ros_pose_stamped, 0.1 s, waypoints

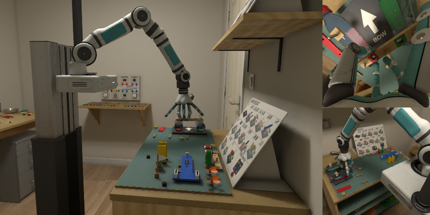R 572 246 967, 6 -1 -100, 5 -100 2, 38, tips 0 -27 147, 111 -36 130, 16 21 146, -16 22 147, -113 -37 129. Base. Camera 600 -1149 1245, -12 98 -15, 99 12 1
pose: {position: {x: 0.5718, y: 0.2462, z: 0.9668}, orientation: {x: 0.999, y: 0.028, z: 0.030, w: 0.008}}
gripper: {position: 0.0377}
thumb: {thumb_x: 0.0000, thumb_y: -0.0267, thumb_z: 0.1466}
index: {index_x: 0.1115, index_y: -0.0361, index_z: 0.1301}
middle: {middle_x: 0.0160, middle_y: 0.0214, middle_z: 0.1465}
ring: {ring_x: -0.0161, ring_y: 0.0218, ring_z: 0.1469}
little: {little_x: -0.1128, little_y: -0.0370, little_z: 0.1291}
base: {forward: 0.0000, left: 0.0000, turn_left: 0.000}

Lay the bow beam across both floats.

pose: {position: {x: 0.5718, y: 0.2462, z: 0.9818}, orientation: {x: 0.999, y: 0.028, z: 0.030, w: 0.008}}
gripper: {position: 0.0388}
thumb: {thumb_x: 0.0000, thumb_y: -0.0276, thumb_z: 0.1467}
index: {index_x: 0.1125, index_y: -0.0362, index_z: 0.1290}
middle: {middle_x: 0.0166, middle_y: 0.0219, middle_z: 0.1466}
ring: {ring_x: -0.0162, ring_y: 0.0219, ring_z: 0.1461}
little: {little_x: -0.1114, little_y: -0.0367, little_z: 0.1300}
base: {forward: 0.0002, left: 0.0004, turn_left: 0.001}
